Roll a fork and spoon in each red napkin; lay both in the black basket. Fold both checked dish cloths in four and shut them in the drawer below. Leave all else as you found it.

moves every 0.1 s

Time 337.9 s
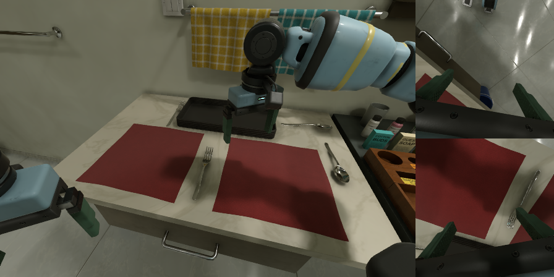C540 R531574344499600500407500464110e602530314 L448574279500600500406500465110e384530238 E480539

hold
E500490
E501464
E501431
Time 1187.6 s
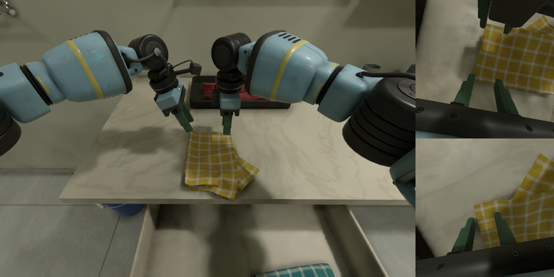C546 R519594354501600494500494400035e571541299 L492591354537593495500495400036e424539297 E500545

hold
hold
R500505501 L501506502
R500510502 L502513503
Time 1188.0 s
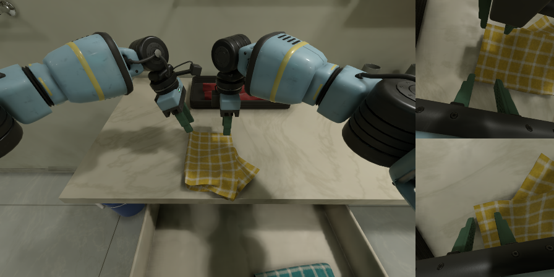C546 R519595354501600495500495400035e571541300 L493593355537593495500495400036e424540297 E500545

R500513501 L502516503499500500500
R500512501 L502514503
R501511501499500500500 L502515502
R501510501 L501514502
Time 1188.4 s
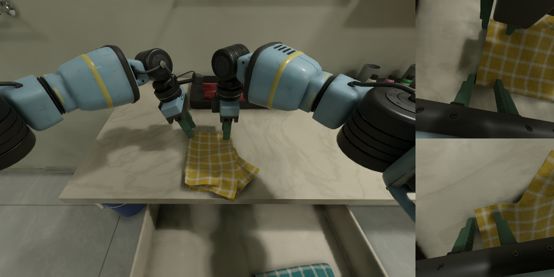C546 R520600355500600494500494400035e570544300 L493599356537593495500494400036e426544298 E500545

R500507500 L501509502
hold
R500500500
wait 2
R500501500 L500501500
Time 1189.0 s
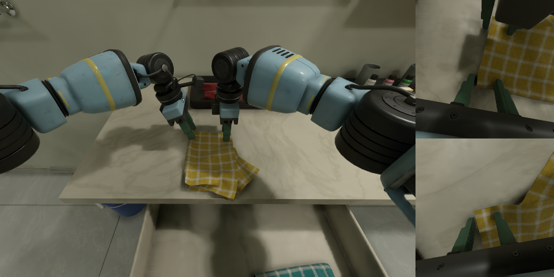C546 R520601355501600494500494400035e570545300 L494601356537593495500494400036e427545298 E500545

R500503500 L501502500
R500504500 L501504499
R500504500 L501504500
L501503500
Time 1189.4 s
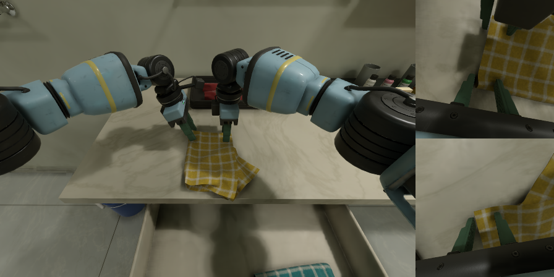C546 R520602355500600494500494400035e570546300 L494602356537593495500494400036e427545298 E500545

R500504500 L502503500
L502504500
R500504499499500500497 L502504500499500500497
L502504499
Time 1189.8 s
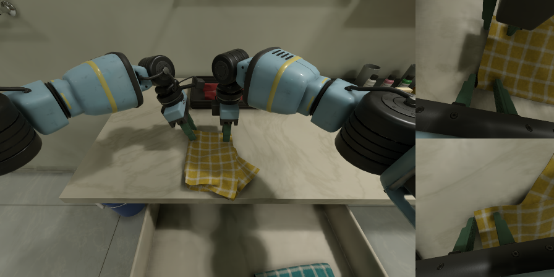C546 R520602355500600494500494400033e570546300 L494602356537593495501494400033e427546298 E500545

R500505498499500500496 L502504498499501500496
R500504497 L501504497
R500504496498500500496 L501504496498500499496
R500504496
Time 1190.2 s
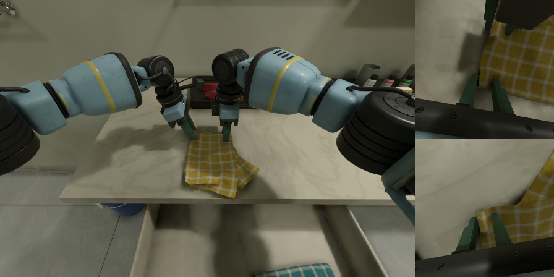C546 R520602355500600494500494400026e571546300 L494602356538592495501494400026e427546298 E500545

R500504496498500500496 L501503496498500500496
R500504496
R500504496498499500496 L501503496498501500497
R500504496 L501503496497501500500
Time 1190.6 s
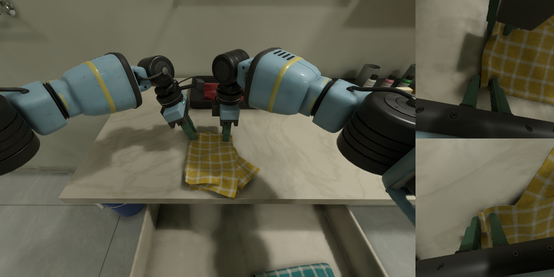C546 R520602354500600493500493400020e571546300 L494602355538592493500493400020e427546298 E500545

R500504497498500500497 L501504496498500500496
R500504496497500500500 L501504496498500500500
R500504496498500500497 L501504496498501500496
R500504496498500500500 L501504495497501501500
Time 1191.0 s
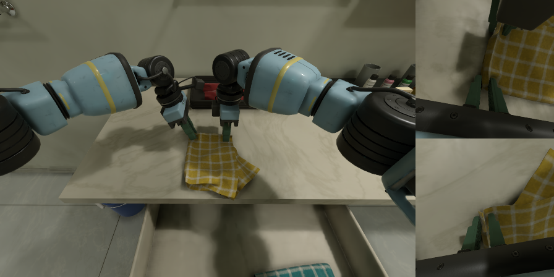C546 R519602353500600491500491400014e571546300 L494602354538592492500492400014e427546298 E500545

R500503497498500499496 L501504495497500501497
R500503497498500499500
R500504497498499500497 L500504496498501500497
L500504495497501500500
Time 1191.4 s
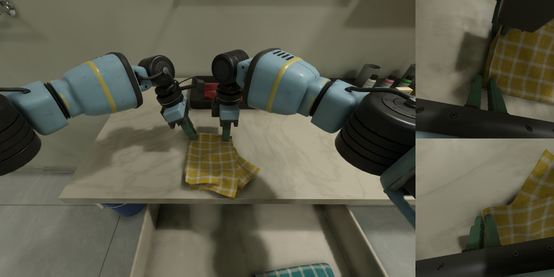C546 R519602352500599489500489401006e570546300 L494602354537592491500490400012e427546298 E500545

R501504498498500500497 L501504495497500500497
R501504497 L501504495
R500504496 L501504494498501500497
hold
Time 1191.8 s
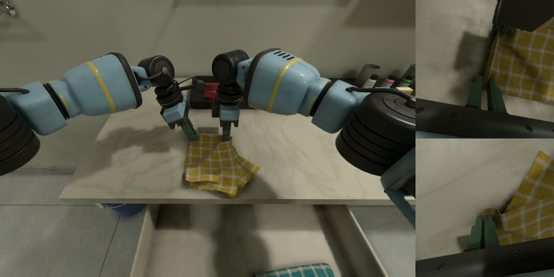C546 R519602351500599488500488401003e571547300 L494602353538592490500489401011e427546298 E500545

hold
R501503499500500500505
R501504499
hold
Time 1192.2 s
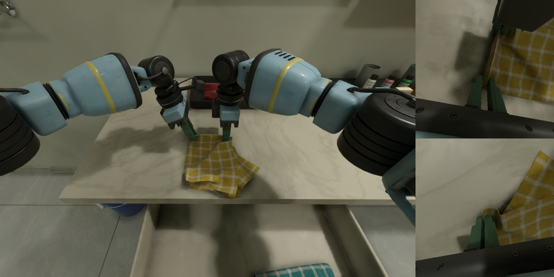C546 R519602351500599488500488401003e571547300 L495602353538592490500489401011e426546298 E500545

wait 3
R501502499499500499504 L500502497499500500497
R501500499 L500500497499500500497
L500500498499500500497
R500500500
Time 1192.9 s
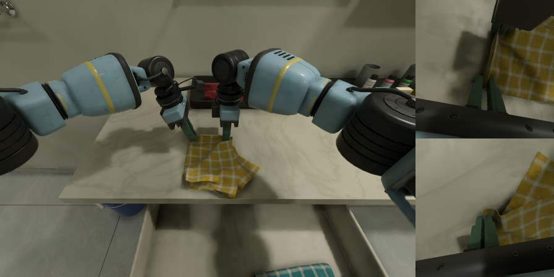C546 R520602351500599488500488401003e571546300 L495602352538592489500488401010e426546297 E500545

L500500500499500500497
hold
hold
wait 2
R500495500501500500500 L500495500501500500500
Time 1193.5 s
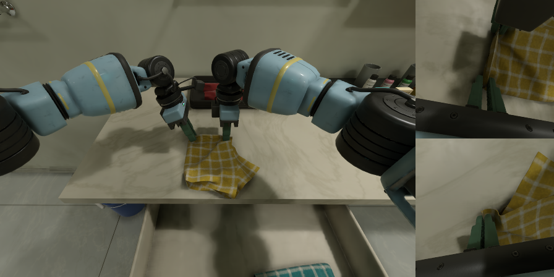C546 R519602351500599488500488401003e571546300 L495602352538592489500487401010e426546298 E500545

R500490499502500500500 L500490499502500500500
R501488499503500500500 L500488499503500500500
R500488499503500500500 L500489499503500500500
R500488499503500500500 L500489498503501500500
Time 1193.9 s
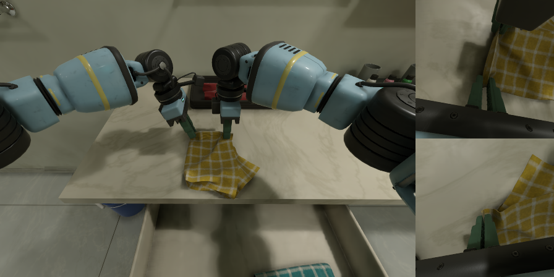C546 R519597350500600492500492400003e573544299 L495597352538592492500491400009e424543297 E500545

R500488499502500500500 L499488498
R500488499502500500500 L499488499502500501500
R500489499503500500500 L500489499503500501500
R500493499 L500494499502500500500
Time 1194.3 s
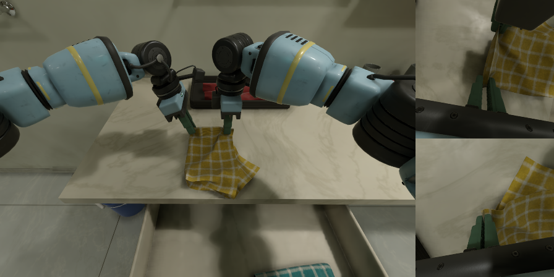C546 R520592350500600495500495400003e576541299 L494592351537593495500495400009e422540296 E500545

hold
hold
hold
R500492498 L500492498
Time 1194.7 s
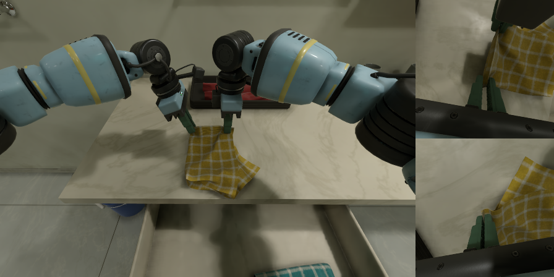C546 R519591350500600496500496400003e576541299 L494592351537593496500496400009e422540296 E500545

R500484496501500500500 L500483495
R500480495e505486498 L500480494501500500500
R500480494 L500481494
R500481495501500500500 L500481495501500500500
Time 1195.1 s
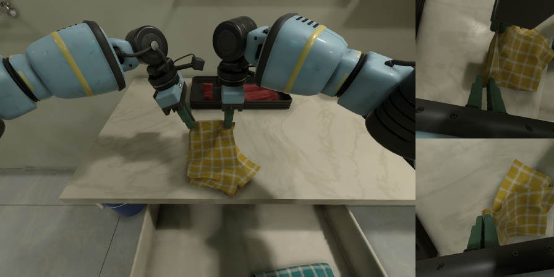C546 R519584348500600497500497400003e577537299 L495584349537593497500497400009e420536296 E500545

R500481495 L499481495
R500481495 L500481495501500500500
R500481495501500500500 L500480495
R500481495 L500481494501500500500
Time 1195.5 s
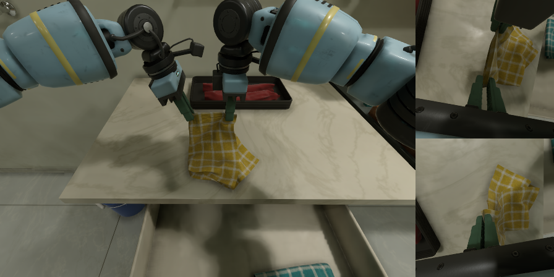C546 R519575346500600499500499400003e579533298 L494576347537593498500498400009e418532295 E500545

R500482495 L500482495
R500489497 L500490497
hold
L500500500
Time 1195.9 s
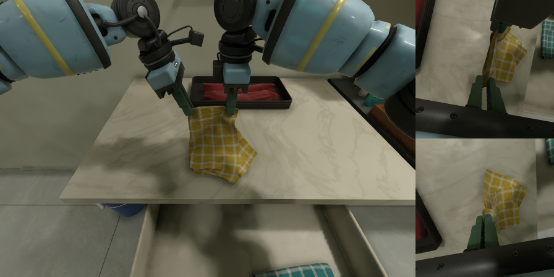C546 R519570344500600499500499400003e579530298 L495571345537593499500499400009e418530294 E500545

hold
hold
R500490497 L500490497
R500481493 L500481494
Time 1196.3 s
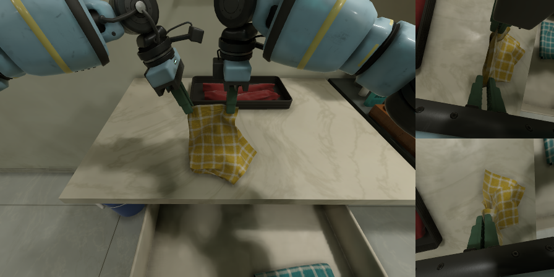C546 R519568343500600499500499400003e579530297 L495568344538593499500499400009e418529293 E500545

R500477491 L500477491e498485496
R500478492e502486496 L500479491
R500477492e501480495 L500478492
R500477492e501479494 L500478492
